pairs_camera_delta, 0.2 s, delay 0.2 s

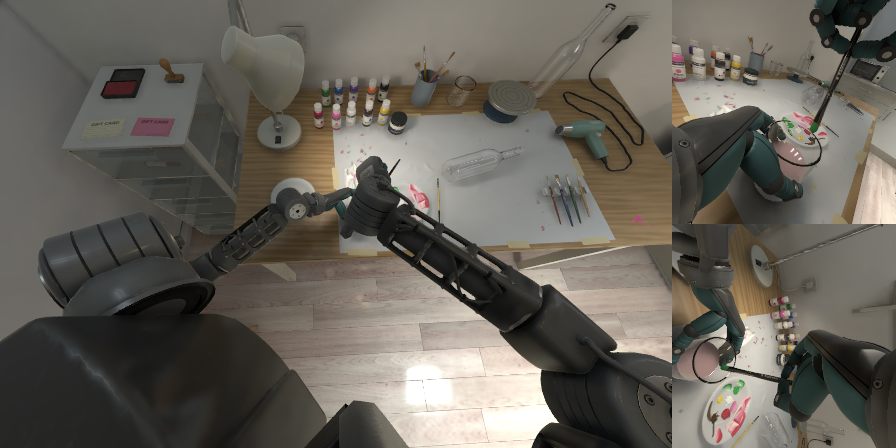R 119 -101 566, 59 4 81, -40 -85 33, 0, tips 18 35 106, 20 53 108, 6 44 68, -10 41 60. L 77 -33 704, 71 55 45, -44 84 -32, 73, tips 15 -4 124, 20 -91 125, 4 -93 125, -13 -89 122. Base. Camera 699, 0 -36 -93

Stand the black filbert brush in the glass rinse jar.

R: position x=-10 y=+10 z=+28 rotation rx=+0.0 ry=-0.1 rz=+0.1 thumb thumb_x=+0 thumb_y=+2 thumb_z=-1 index index_x=+0 index_y=-3 index_z=-2 middle middle_x=+0 middle_y=+0 middle_z=+0 ring ring_x=+0 ring_y=+0 ring_z=+0 | L: position x=+0 y=+0 z=+0 grip=-14 thumb thumb_x=-1 thumb_y=-9 thumb_z=+0 index index_x=+0 index_y=+4 index_z=+0 middle middle_x=+0 middle_y=+1 middle_z=+0 ring ring_x=+0 ring_y=+2 ring_z=+0 | base forward=+0 left=+0 turn_left=+0.0
